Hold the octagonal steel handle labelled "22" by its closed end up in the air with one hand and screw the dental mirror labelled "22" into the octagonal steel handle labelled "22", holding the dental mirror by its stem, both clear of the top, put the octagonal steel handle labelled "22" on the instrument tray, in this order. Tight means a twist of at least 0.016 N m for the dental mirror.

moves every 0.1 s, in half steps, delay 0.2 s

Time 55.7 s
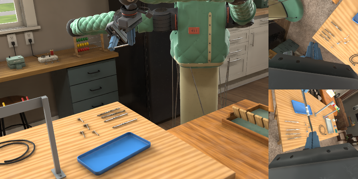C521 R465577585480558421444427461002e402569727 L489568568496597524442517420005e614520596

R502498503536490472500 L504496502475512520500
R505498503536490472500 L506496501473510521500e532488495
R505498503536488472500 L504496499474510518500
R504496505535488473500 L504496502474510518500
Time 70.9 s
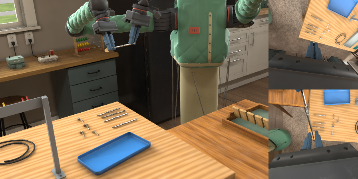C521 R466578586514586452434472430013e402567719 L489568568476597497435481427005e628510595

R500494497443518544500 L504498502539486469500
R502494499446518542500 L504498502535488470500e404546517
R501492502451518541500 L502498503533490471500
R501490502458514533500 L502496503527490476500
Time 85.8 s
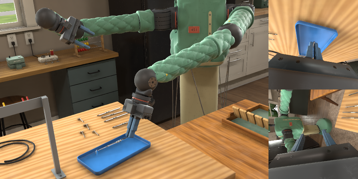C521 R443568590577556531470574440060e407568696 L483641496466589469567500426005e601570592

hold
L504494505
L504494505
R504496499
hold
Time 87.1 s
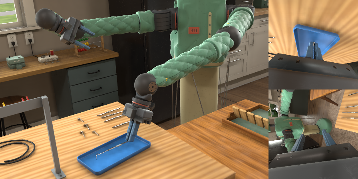C521 R443567589577556531470574440060e407568696 L483646496466589469567500425005e600573592

L504498505
L504496505
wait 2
L504496505500500500519
hold
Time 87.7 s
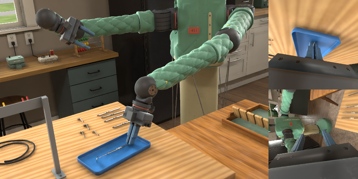C521 R443567589577556531470574440060e407568696 L483647496466589469567500425005e599574592

hold
hold
hold
hold
L504486505
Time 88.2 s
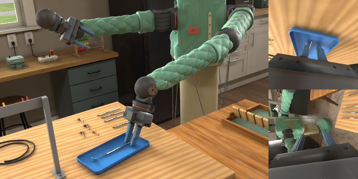C521 R443567589577556531470574440060e407568696 L483647496466589469567500425024e599574592

L504468505
L508442507
L513422510e491474502
Re505506483 L524414517500500500536e511458494
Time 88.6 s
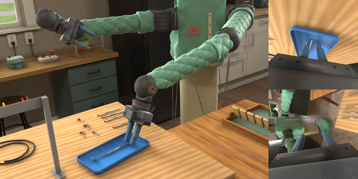C521 R443567589577556531470574440060e407568696 L483644496466589469567500425024e601571591

L535416528e536452487
L544424537e549452485
L546428540e554456488
L541434536e542464492
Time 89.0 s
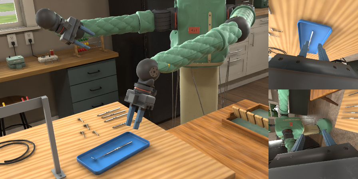C521 R443567589577556531470574440060e407568696 L488627500466589469567499426054e615556587

L535448531e523478494
L520466520
L510484510
hold
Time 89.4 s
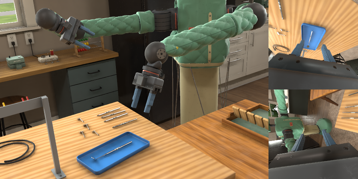C521 R443567589577556531470574440060e407568696 L495615507466589469567499426060e625546585

R502496503
hold
hold
hold
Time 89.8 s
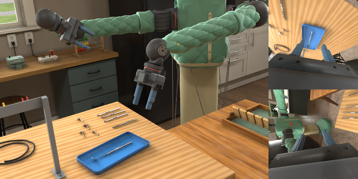C521 R443567589577556531470574440060e407568696 L496615507466589470567500425060e626546585

L504494502
hold
R503496500
L502496503
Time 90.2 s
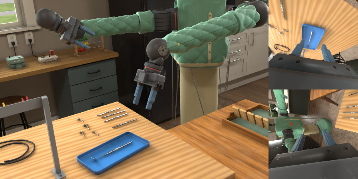C521 R443567589577556531470574440060e407568696 L496615507466589470567500425060e626545585

hold
hold
R502496503
hold
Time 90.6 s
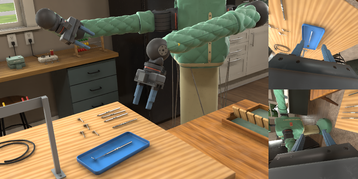C521 R443567589577556531470574440060e407568696 L496615507466589470567500425060e626545585

hold
hold
hold
hold
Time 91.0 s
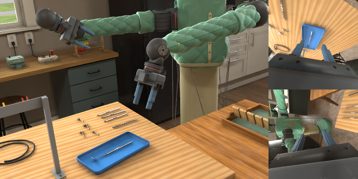C521 R443567589577556531470574440060e407568696 L496615507466589470567500425060e626545585

hold
hold
hold
hold
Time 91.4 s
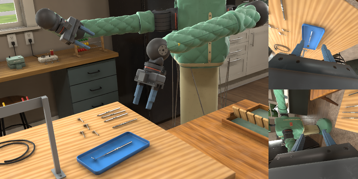C521 R443567589577556531470574440060e407568696 L496615507466589470567500425060e626545585

done
